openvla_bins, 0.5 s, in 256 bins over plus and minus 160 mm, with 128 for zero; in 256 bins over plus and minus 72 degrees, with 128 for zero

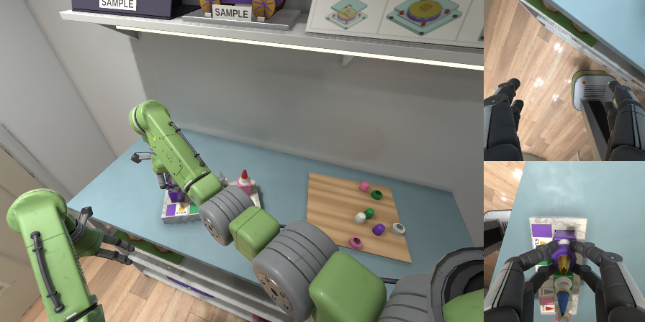R -230 71 703, 0 71 71, -16 -70 70, 14, tips 19 -16 146, 18 15 145, -18 13 145, -18 -14 145. L -391 274 583, 0 71 71, 99 -12 12, 126, tips 18 74 147, 18 -74 147, -18 -74 147, -18 74 147. Base. Head -10 45. Camera 681, 0 -71 -71

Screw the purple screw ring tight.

128 128 128 128 138 137 31 128 120 131 128 140 132 128 138 131 128 117 132 128 128 128 128 128 128 255 128 128 128 128 128 128 128 128 128 128 128 128 128 128 128 128 128
